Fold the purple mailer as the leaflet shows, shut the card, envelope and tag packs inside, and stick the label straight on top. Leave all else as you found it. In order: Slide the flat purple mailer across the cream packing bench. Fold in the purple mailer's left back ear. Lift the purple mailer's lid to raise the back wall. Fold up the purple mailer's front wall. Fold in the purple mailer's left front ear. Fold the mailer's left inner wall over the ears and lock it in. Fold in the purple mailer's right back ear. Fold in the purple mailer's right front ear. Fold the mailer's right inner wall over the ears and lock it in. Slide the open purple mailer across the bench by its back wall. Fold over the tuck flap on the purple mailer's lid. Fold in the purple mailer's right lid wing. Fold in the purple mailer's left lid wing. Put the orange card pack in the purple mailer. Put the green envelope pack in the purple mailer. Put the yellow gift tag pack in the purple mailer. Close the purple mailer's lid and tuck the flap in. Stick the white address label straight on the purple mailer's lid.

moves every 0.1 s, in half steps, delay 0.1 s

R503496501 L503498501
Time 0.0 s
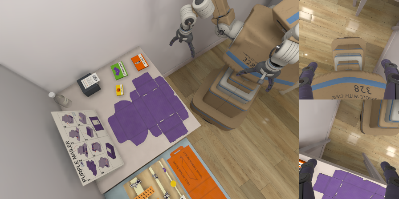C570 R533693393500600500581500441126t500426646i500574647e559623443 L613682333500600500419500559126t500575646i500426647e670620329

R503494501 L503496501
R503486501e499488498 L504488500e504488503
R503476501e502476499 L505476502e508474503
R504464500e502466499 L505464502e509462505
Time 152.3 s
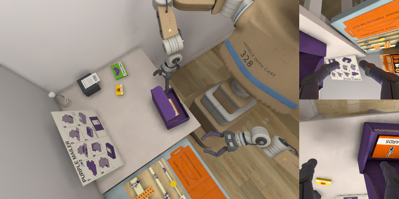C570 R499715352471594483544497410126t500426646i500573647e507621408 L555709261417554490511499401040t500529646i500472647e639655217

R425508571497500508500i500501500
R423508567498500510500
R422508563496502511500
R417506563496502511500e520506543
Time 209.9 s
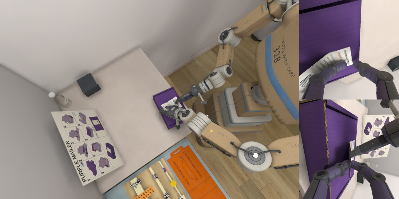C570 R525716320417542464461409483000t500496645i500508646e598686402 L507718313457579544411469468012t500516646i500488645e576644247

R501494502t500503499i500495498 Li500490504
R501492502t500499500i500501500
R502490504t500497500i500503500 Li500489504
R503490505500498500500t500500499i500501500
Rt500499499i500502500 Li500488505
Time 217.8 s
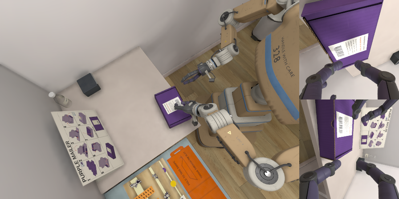C570 R535706348417542463461409482033t500475646i500525646e601681430 L527706313457579544411469468024t500520646i500479647e579638233

L530450437t500505500i500495499e528464443
L530448437e532462445
L528452443i500497500
L518468463
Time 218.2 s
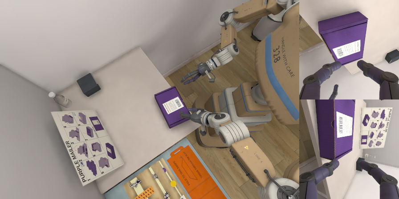C570 R535706347417542463462409482040t500472646i500528646e601681430 L533696300457579544411469468033t500525646i500476646e586631220

L509488487
hold
hold
hold
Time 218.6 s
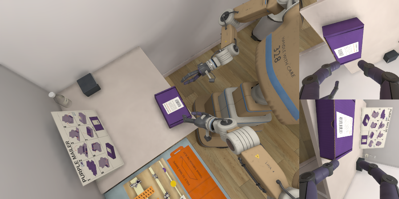C570 R535706347417542463461409482040t500471646i500528646e602681430 L535692295457579544410469468036t500526646i500474647e589629216

hold
R504496500
hold
hold
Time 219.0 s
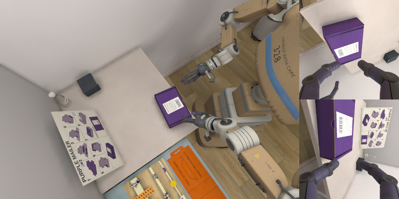C570 R535706347417542463461409482040t500471646i500528646e602681430 L535692296457579544410469468036t500526646i500474647e589629216

R503496501
hold
hold
hold
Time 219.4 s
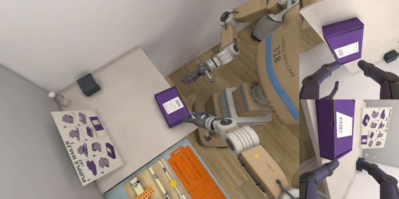C570 R535706347417542463461409482040t500471646i500528646e602681430 L535692296457579544410469468036t500526646i500474647e589629216

done
